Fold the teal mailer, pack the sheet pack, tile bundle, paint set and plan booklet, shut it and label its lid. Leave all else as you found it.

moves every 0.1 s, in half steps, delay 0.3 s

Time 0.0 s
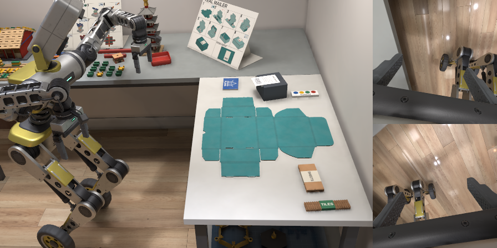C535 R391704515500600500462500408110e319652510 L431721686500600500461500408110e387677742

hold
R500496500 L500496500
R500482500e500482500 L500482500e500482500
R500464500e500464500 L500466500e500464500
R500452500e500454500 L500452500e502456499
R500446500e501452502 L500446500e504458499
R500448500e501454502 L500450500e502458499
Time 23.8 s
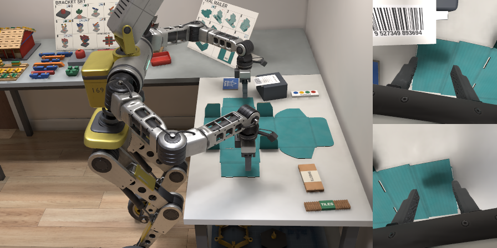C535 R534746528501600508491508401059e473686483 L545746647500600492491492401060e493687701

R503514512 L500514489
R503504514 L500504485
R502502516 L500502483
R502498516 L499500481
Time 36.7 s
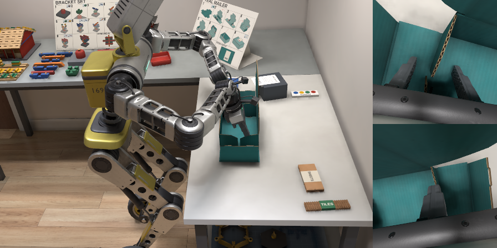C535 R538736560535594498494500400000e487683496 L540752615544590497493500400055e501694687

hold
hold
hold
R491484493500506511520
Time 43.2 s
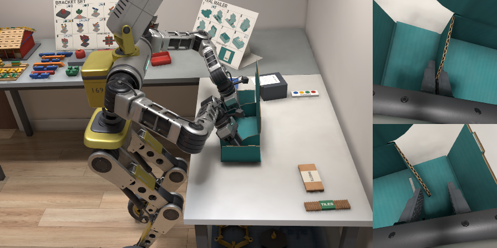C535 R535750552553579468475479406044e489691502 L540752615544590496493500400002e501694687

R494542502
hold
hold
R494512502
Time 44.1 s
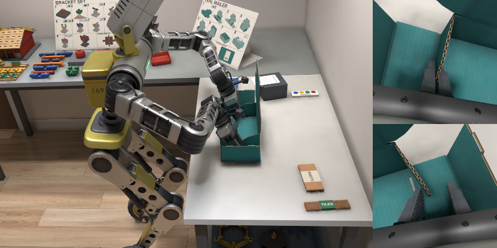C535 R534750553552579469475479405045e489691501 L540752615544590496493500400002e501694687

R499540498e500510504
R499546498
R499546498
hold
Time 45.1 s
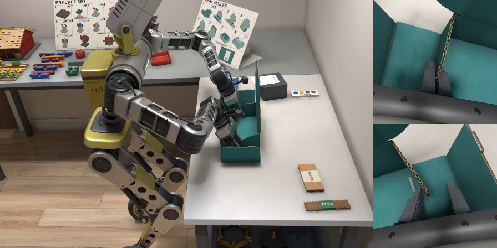C535 R534750552554579469475480405043e489691501 L540752615544590496493500400002e501694687

R502490495
R502514495
R501530497
R500540500
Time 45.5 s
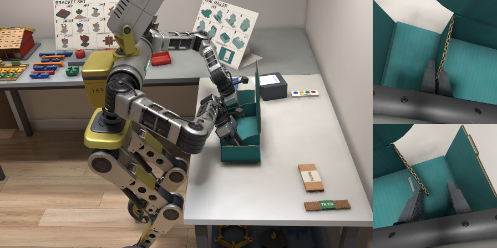C535 R534748552552579469475479405045e489690500 L540752615544590496493499400002e501694687

R498548501e500516506
R498548501
R497548499
hold
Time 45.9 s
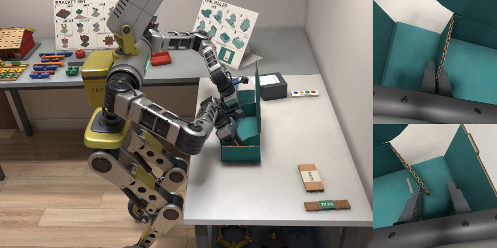C535 R534750551553579468475479405045e488691500 L540752615544590497493500400002e501694687

hold
R500510515500500506500
R502476533503498514497
R498456550512492521500
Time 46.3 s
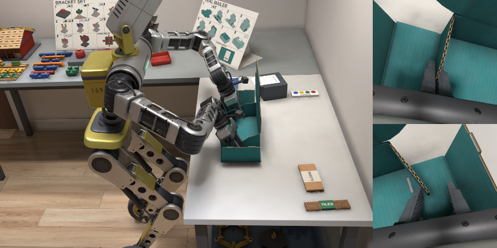C535 R534750551553579469475479405043e488691500 L540752615544590497493500400002e501694687

R493446542520492524500
R486440520527490526500e491462476
R484432502527490524500
R485430482524492523500
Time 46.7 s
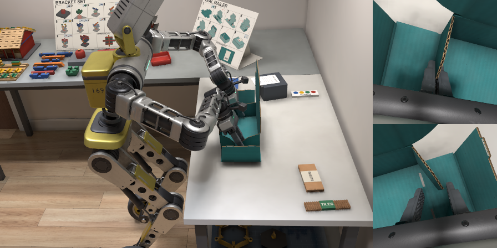C535 R534744558544587476481482403040e491689503 L540752615544590496493499400002e501694687

R486436465518494523500
R490450437511498522500
R490468414505500519504
R491490396502500516500
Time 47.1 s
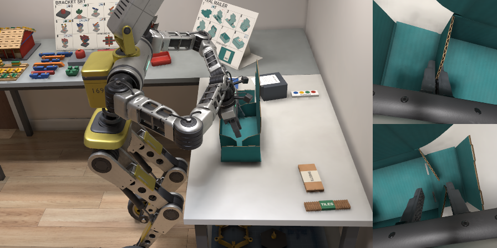C535 R530730557528596495489498401040e487682495 L540752615544590497493500400002e501694687

R494508393501500514500
R498532408501500513500
R505550429500500511500e471508481
R507570458499500509500e486514492
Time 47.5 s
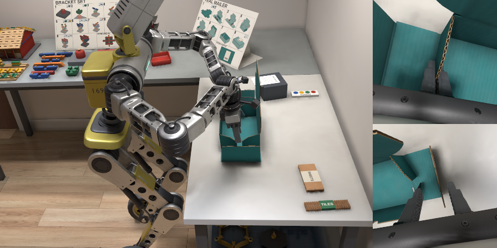C535 R528725538515599499490500401044e477678485 L540752615544590497493500400002e501694687

R506580483500500504500
R503586501501500502500
R503576507503500501500
R503546507
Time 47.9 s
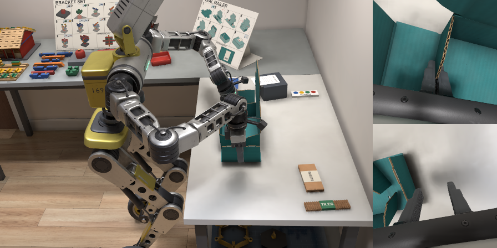C535 R529736525508600499490500401044e469680480 L540752615544590497493500400002e501694687

R501516504502500499500
hold
hold
R499462496498498501500
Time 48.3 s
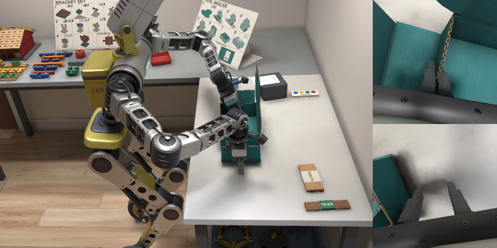C535 R529749526507600501490501401044e470686481 L540752615544590497493500400002e501694687

R496424495496496501500
R494402507
R494406528500498504500
R492432568e543472528
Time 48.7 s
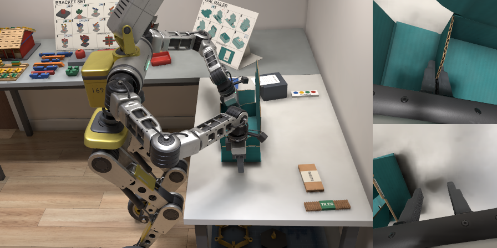C535 R529743526507600500491501400044e470685480 L540752615544590497493500400002e501694687

R490464601500500506500e557484542
R486498617500500506500e564500554
R484522614500500506500
R483556584504500505500
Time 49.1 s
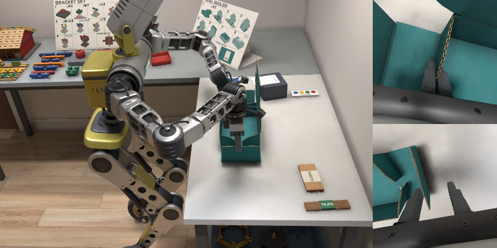C535 R527726536505600500492500400044e473679482 L540752615544590497493500400002e501694687

R487578550508500503500
R495574536511500502500
R502552544511500500500
R506528558
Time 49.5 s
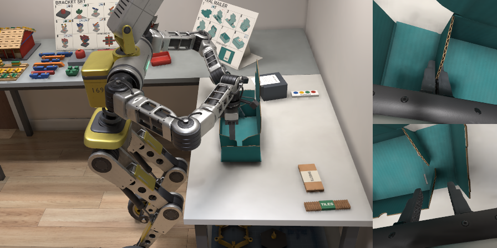C535 R523733556501600501492501400044e485681493 L540752615544590496493500400002e501694687

R507510566
R505502545
R504500509
R502502463499500492500e482488471
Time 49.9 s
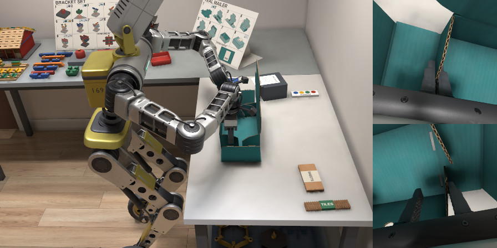C535 R524743567501600507492507401044e488688498 L540752615544590497493500400002e501694687

R506502429496500484500
R521500432495500481500
R538502455494500479500
R559502481496500478500
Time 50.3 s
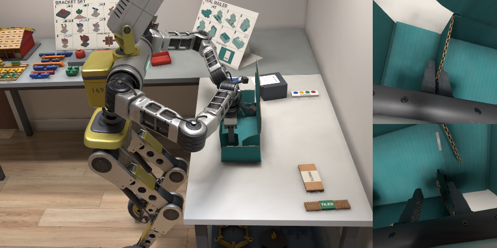C535 R524743565505600506492506400044e489688500 L540752615544590497493500400002e501694687

R568500499501500480500
R555498526503500486500
R535500544503498492500
R517500555
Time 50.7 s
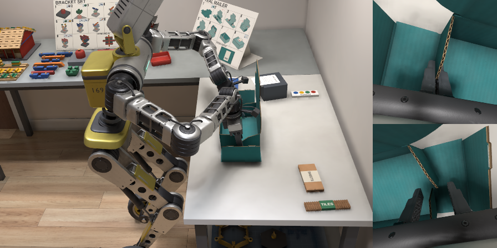C535 R534743557520598503493504400044e485687494 L540752615544590497493500400002e501694687

R510500552
R504500533
R498500507
R491492471496502501500
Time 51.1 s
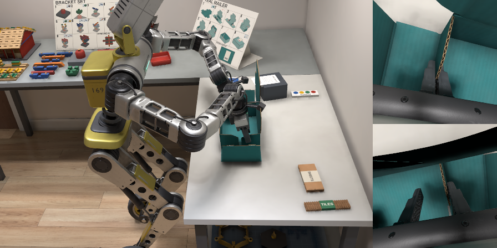C535 R540743566525597505494507400044e489688500 L540752615544590497493500400002e501694687

R483480446493502505500e482476466
R475454447492502507500
R470438467493502509500
R479454485
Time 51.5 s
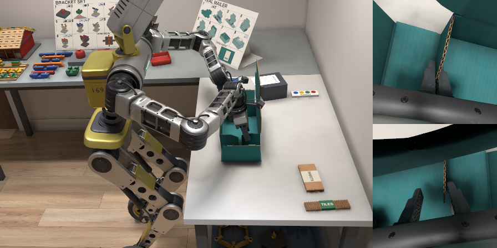C535 R539741565524597503493505400044e490688502 L540752615544590497493500400002e501694687

R494484496497500503500
hold
hold
hold
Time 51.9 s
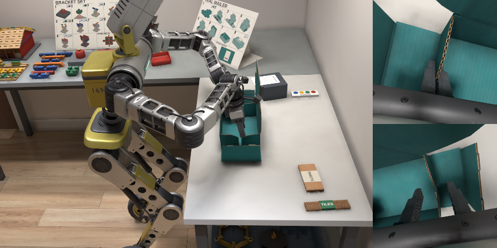C535 R534732559520598499492500400044e488681497 L540752615544590497493500400002e501694687

hold
hold
R502502499
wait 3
R497480465501500504500
R494462425501500508500
R491466396502500510500
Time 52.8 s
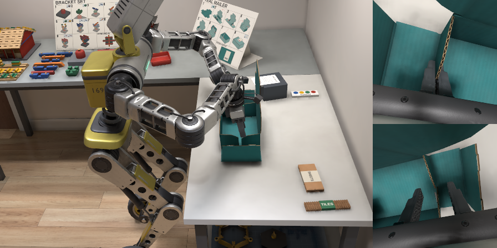C535 R534732559520598498492500400044e488681497 L540752615544590497493500400002e501694687

R490488388502500510500
R492514391500500511500
R493538410500500511500e457506467
R496566446499500509500e474514482
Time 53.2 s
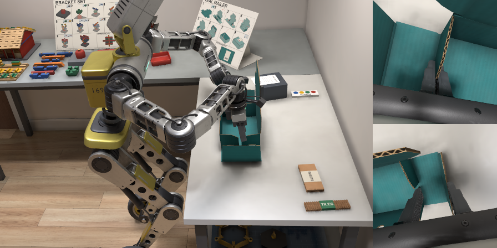C535 R533726542514599499492501400044e481679489 L540752615544590497493500400002e501694687

R499584477500500504500e490524495
R502588499501500502500e500532504
R503580512503500501500e503532507
R503562518e509524512
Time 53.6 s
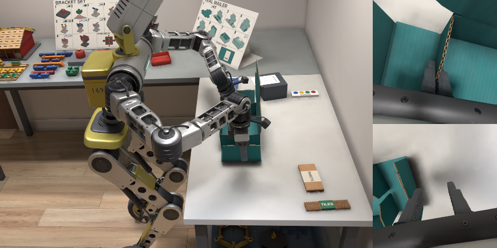C535 R532736526508600500492500400044e472680481 L540752615544590497493500400002e501694687

R502546521497500499500e514516514
R502526527
R503510531502500499500
R504492522517498500500
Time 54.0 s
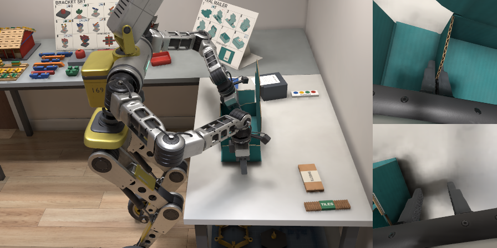C535 R532751529507600501492501400044e472687483 L540752615544590497493500400002e501694687

R503482518535496497500
R502476516546496497500
R504474520550496496500
R505470528546496493500
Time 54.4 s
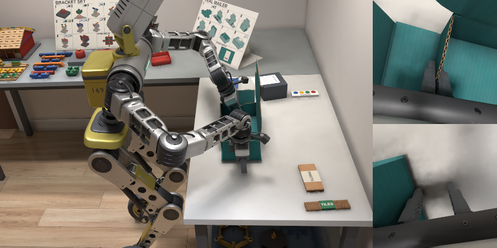C535 R532752533507599507493508401044e474688484 L540752615544590497493500400002e501694687

R506466536542496492500
R506468547538496492500
R506476549536496492500
R507484551532496494500
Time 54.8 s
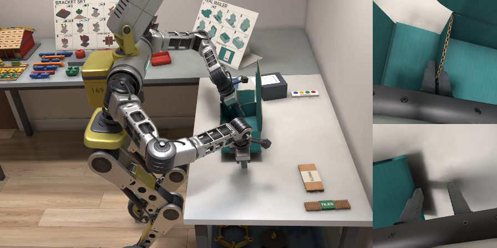C535 R533747537511591540496540408044e466689479 L541752615545589496493499400002e500694688

R506490547528498494500
R503494531516498496500
R503498512
hold
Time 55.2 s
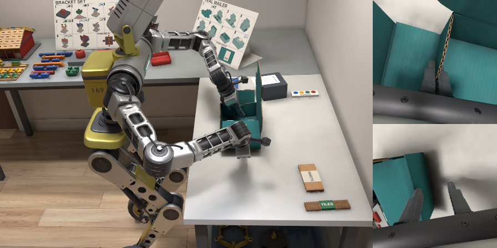C535 R534742547514578561501561421044e464692479 L541752615545589497493500400002e501694687

hold
R498490511514498497500
R496480523524496495500
R498478533510498494500e502496499
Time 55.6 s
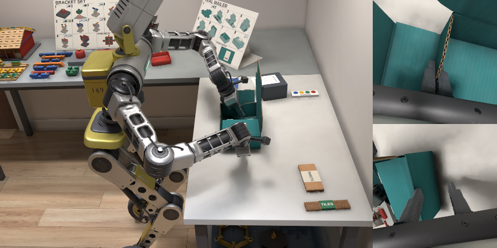C535 R534741550514575565502565424044e464693479 L541752615545589496493499400002e501694687

R501482540488502496500
R503486546474504495500
R504492543468506495500
R505496535464506497500
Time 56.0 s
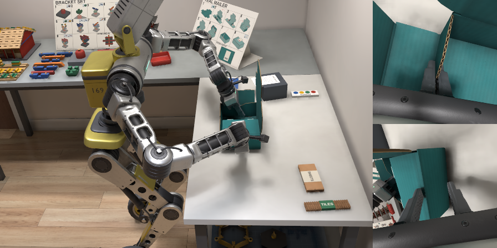C535 R534737555516569570506570429044e463694479 L541752615545589497493500400002e501694687

R505502524461508498500
R504506516459510499500
R504510509459510499500
R502514506461508498500
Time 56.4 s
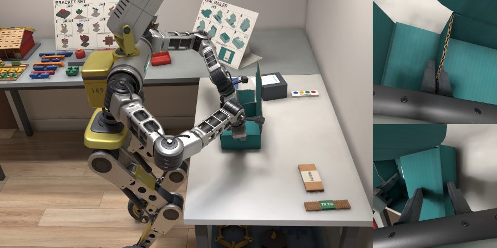C535 R534736563521584551504551414045e471690483 L541752615545589496493499400002e501694687

R501518502463508498496
R500526500468508500500
R498532501473506502495
R497536499478506504500e526498533
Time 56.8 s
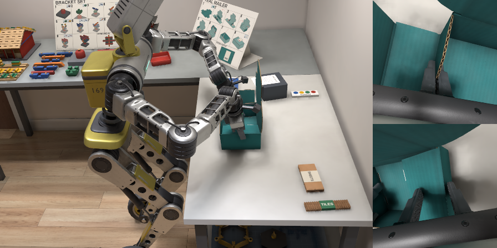C535 R535738565525594522499523403044e482686491 L541752615545589497493500400002e501694687

R496540500483504505493
R495542498491502504494
R491540499499500503490
R495528493503500501486
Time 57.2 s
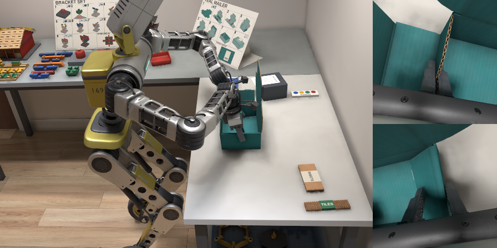C535 R535742564526597500493502400031e488685498 L541752615545589497493500400002e501694687

R494522491503498503490
R495522487500500504490
R494522485498500505490
R495522487495500504490
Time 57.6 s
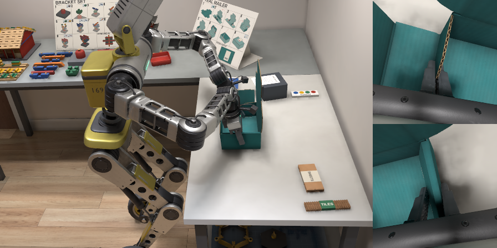C535 R534746563526597499492501400022e489686499 L541752615545589497493500400002e501694687

R495522487493498505490
hold
hold
hold
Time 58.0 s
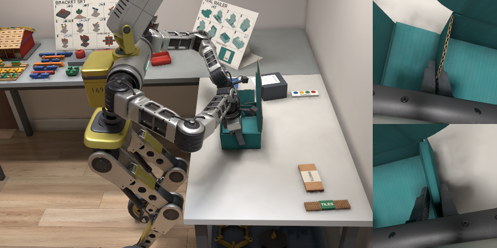C535 R534746562526596501492503400019e488686498 L541752615545589497494500400002e501694687

R493514498495500509512
R492508507494500513514
R494516511496498517500
R498520507497498514500
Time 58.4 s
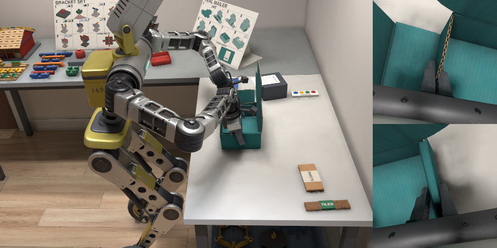C535 R534746562526597501492503400019e488686497 L541752615545589497494500400002e501694687

R499528503499500513500
R498528501500500511500
R500520500500500506500
R501510497501500502490
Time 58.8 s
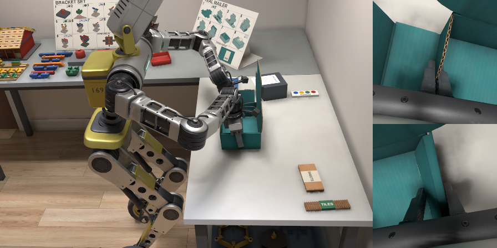C535 R533749564516599499493500400033e490687501 L541752615545589497493500400002e501694687

R502502493500500500490
R500500489500500500469
R499502487
R499502486
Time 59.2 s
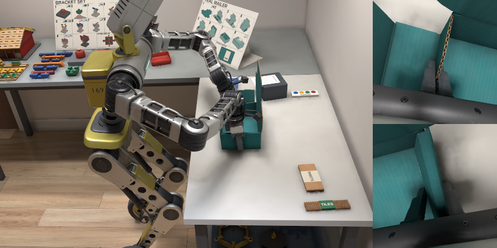C535 R533752563513599500493501400027e490689502 L541752615545589497494500400002e501694687

hold
hold
hold
R501502497499500498510
